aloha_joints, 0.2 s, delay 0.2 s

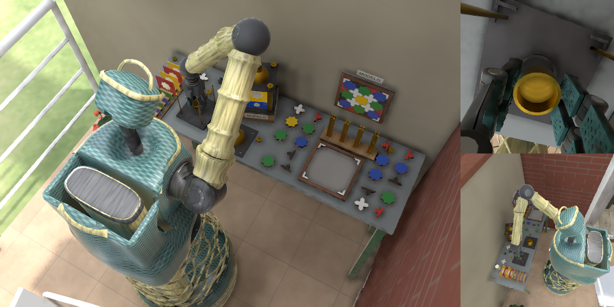R joints 137 2 47 123 -55 -39 -95, 501 102 74, -1 0 -100, -1 -100 0, 44. Torso joints 616. Base. Camera -401 -694 1678, 40 29 -87, 49 -87 -6
[2.385, 0.029, 0.815, 2.152, -0.956, -0.680, -1.652, 0.39, 0.616, 0.000, 0.000, 0.000]

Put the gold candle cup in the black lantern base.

[2.376, -0.026, 0.773, 2.156, -1.003, -0.610, -1.597, 0.35, 0.616, 0.000, 0.000, 0.000]
